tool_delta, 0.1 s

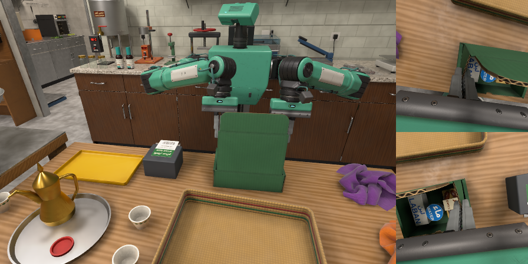R 62 352 648, -4 95 -30, -98 1 18, 3. L 268 353 615, -4 98 -18, -98 -1 17, 3. Base. Camera 529, -1 47 88, 100 2 0

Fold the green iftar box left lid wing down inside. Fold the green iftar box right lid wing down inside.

R488499503498513510501 L488502504500513489501 B500500500
